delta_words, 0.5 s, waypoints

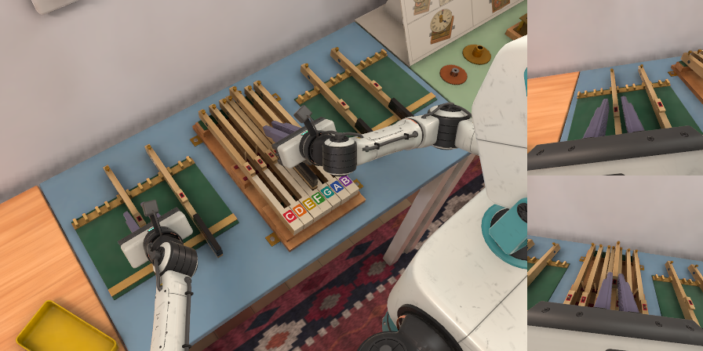R 22 902 683, -47 57 68, 82 -1 57, 13. L -270 939 484, -47 59 66, 82 0 58, 30. Base. Camera 1870, 0 85 53, 100 0 0

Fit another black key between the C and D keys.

R down 12 close 13 L left 2 down 10 away 1 B500500500
